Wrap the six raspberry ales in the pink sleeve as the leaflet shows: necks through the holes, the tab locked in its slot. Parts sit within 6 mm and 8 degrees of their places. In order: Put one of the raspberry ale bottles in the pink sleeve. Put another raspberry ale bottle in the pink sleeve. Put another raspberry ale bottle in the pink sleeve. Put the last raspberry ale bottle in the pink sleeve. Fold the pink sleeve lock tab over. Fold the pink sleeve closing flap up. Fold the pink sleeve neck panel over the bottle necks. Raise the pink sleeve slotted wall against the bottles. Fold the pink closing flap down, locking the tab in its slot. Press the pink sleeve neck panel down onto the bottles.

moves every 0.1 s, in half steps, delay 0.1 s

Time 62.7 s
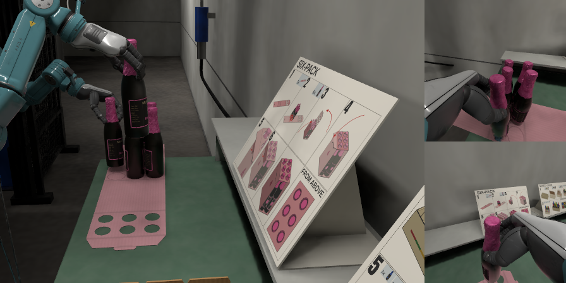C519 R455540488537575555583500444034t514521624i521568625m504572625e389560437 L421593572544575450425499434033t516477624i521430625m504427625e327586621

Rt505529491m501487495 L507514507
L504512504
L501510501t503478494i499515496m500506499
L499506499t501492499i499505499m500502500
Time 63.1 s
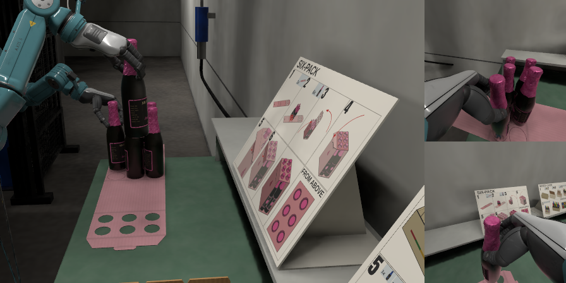C519 R455540488537575554583500444034t516521624i521568625m504571625e389560437 L422596573544574450425500434033t516477624i521430625m504427625e326587621

Lt499500500i500499500m500499500
Lt499501500i500499500
Lt499501500i500498500m500498500
Lt499502500i500498500m500497500
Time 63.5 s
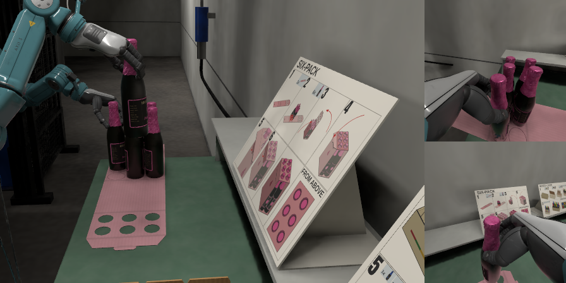C519 R454540488537575555583500444034t516521624i521568625m504571625e389560437 L422597573544574450425500434038t516479625i522428625m504425625e326587621

Lt499506500i500495500m500494500
Lt499506499i500495499m500496500
Lt500504500i500497500m500499500
Lt500501500m500502500
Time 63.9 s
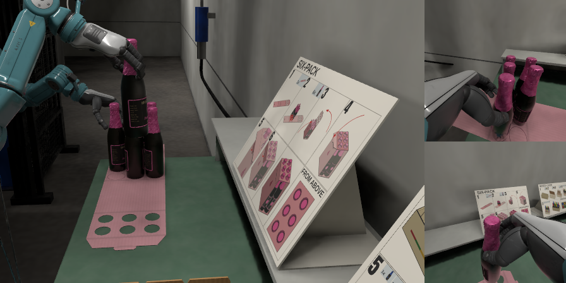C519 R454540488537575554583500444034t516521624i521568625m504571625e389560437 L422597573544574450425500434048t515485624i522423625m504420625e326587621

Lt500499500
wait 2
R496500504 L493486507t500504500i499495500m500496500
R491506511500498500500t502530491i499484495m500488496 L486470517
R481520527 L476452529501500501500m500496500
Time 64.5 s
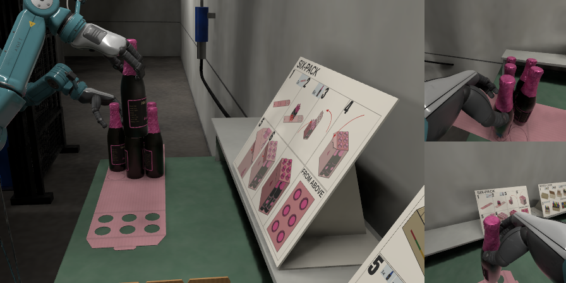C519 R454541489537575555583500444034t516521624i521568625m504571625e389561437 L421594575544574450425500434053t515487624i521419626m504419625e325586623

R473532541500496500500 L468440536503500503500i500499500
R463544556500496500500 L475450541506498506500e508470540
R455552566500496500500 L488474545508496511500e514470534
R453556572500494500500 L502504559514492520500e518472527
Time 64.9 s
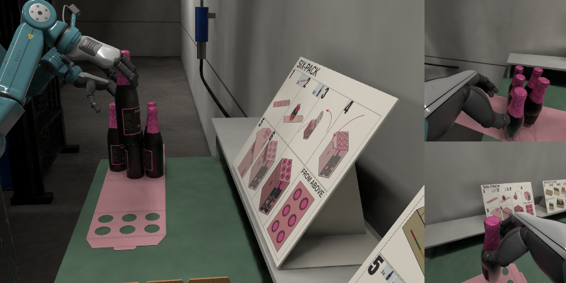C519 R446551500535575555585500447034t515521624i521568625m503571625e386568442 L416585583541578454426499432056t515488624i521418626m504418625e326580631

R451556573 L512526569517490526500
R450556572501496501500 L518538575519490529500
R450554572501496501500 L520542578519490529500
R451554570 L522542577519490529500
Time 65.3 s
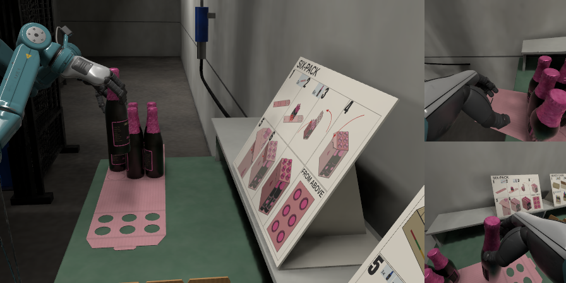C519 R437562514534575557586500449034t515521624i521568625m503571625e382574447 L418591598529589466431494427056t515488624i521418626m504418625e330576634

R450554569500496500500e478528535 L522542577519490529500
R451554570e480524534 L522542577521490527500
R453554572500496500500e476524538 L522542577521490527500
R453554572501494501500e473524541 L519540571520490526500
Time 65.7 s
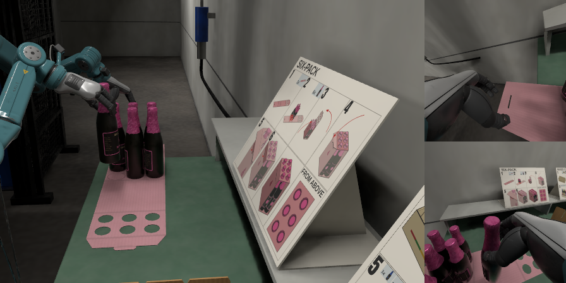C519 R427574529533575557587500451034t515521624i521568625m503571625e377581455 L422601615511598481439491422056t515488624i521418626m504418625e336572635

R458554569e474522536 L516536562517490523500
R472546558500496500500 L511522540513494516500
R490538547 L505508517508498509500
R507532538 L501502504504498504500
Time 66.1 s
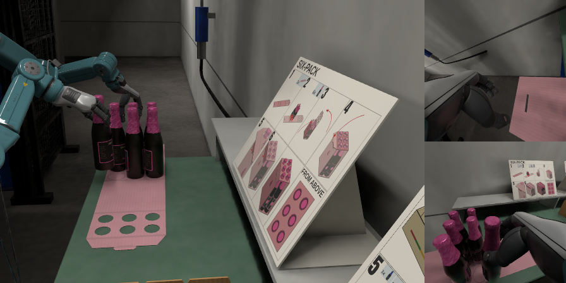C519 R419585544531575558589500454034t515521624i521568625m503571625e372585464 L425607627496600491444491417056t515488624i521418626m504418625e343570633

R519530534 L501500501
R521524527
R513514519
R506504509
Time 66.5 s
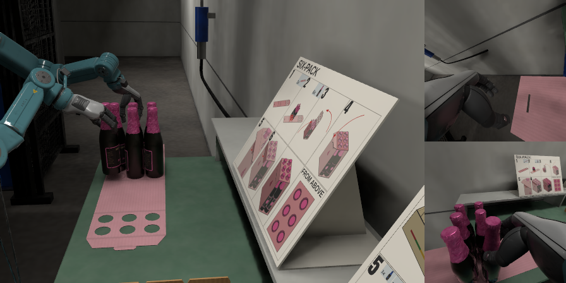C519 R423592551530576558589500454034t515521624i521569625m503571625e371586469 L425608627495600493445491417056t515488624i521418626m504418625e345570633

R503500503
hold
hold
hold
hold
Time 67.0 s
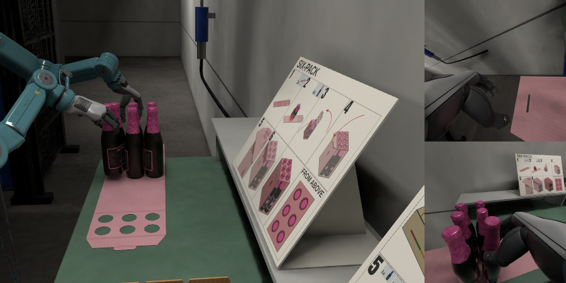C519 R424593551530575558589500454034t515521624i521568625m503571625e371586469 L425608627495600493445491417056t515488624i521418626m504418625e345570633

hold
R500496497
hold
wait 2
R503502503
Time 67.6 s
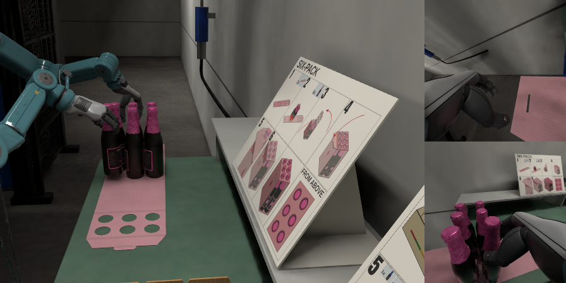C519 R424593551530575558589500454034t515521624i521568625m503571625e371586469 L425608627495600493445491417056t515488624i521418626m504418625e345570633

R507506504
R508510506
R507512507e504496501
R504510504
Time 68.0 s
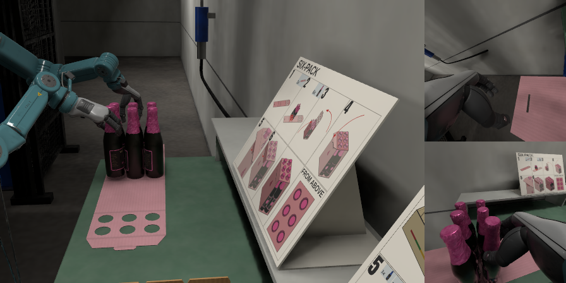C519 R425595552530575558589500454034t515521624i521568625m503571625e371586470 L425608627495600493445491417056t515488624i521418626m504418625e345570633

R503508503t502523494i500488497m501491497
R500506500t500508499i500496499m500497499
Rt500499500i500501500m500501500
Rt500499500i500501500m500501500
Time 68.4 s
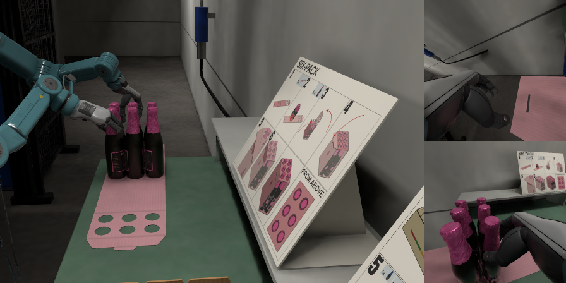C519 R426596553531575558589500454036t515520625i521570625m503572625e371585470 L425608627495600493445491417056t515488624i521418626m504418625e344570633

Rt500499500i500502500m500502500
Rt500499500i500502500m500502500
Rt500495500i500506500m500505500 L500500500
Ri500506500
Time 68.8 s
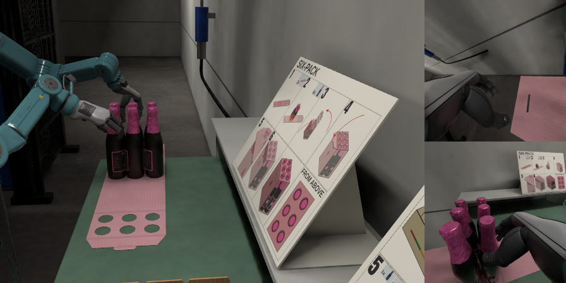C519 R426597553530575558589500454040t515518625i521572625m503575625e371585470 L425608627495600493445491417056t515488624i521418626m504418625e344570633

Rt500497500m501502500
Rt500500499
Rt500501500m501500500
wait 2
R496486490t500496500i500505500m500505500
R490470482
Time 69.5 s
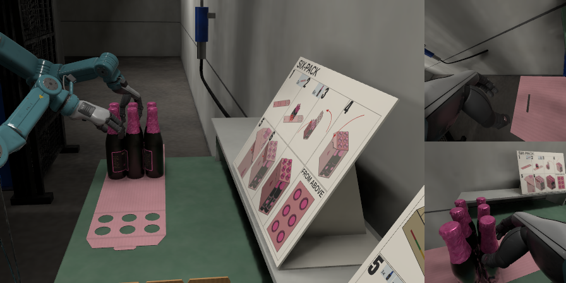C519 R425596553530575558589500454048t515515625i521578625m504578625e371585469 L425608627495600493445491417056t515488624i521418626m504418625e344570633

R483452469499500501500
R481442457497502503500i500501500m500501500e514492483
R486452449496502504500
R498474441493502507500
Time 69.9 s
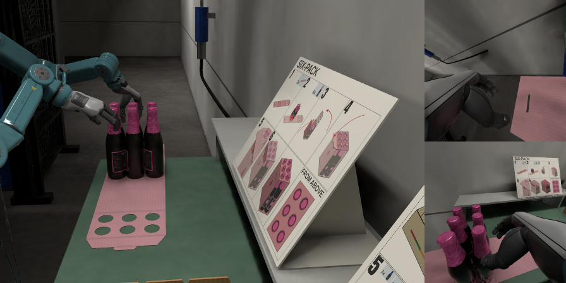C519 R422587546530576558588500453056t515512624i521582625m504582625e372585467 L425608627495600492445491417056t515488624i521418626m504418625e344570633

R512496424489504508500
R521512410487506510500e505494439
R527522404487506513500e502492431
R528526403487506513500e497492433
